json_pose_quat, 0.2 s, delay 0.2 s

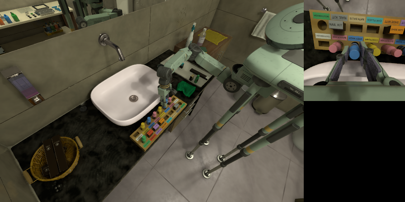R 430 425 96, -20 -6 -98, -28 96 0, 27. Base. Camera 38 905 864, 46 -42 -78, -60 -80 7
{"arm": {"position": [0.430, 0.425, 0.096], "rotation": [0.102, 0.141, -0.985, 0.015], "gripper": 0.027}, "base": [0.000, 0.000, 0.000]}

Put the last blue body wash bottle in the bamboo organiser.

{"arm": {"position": [0.429, 0.426, 0.085], "gripper": 0.023}}
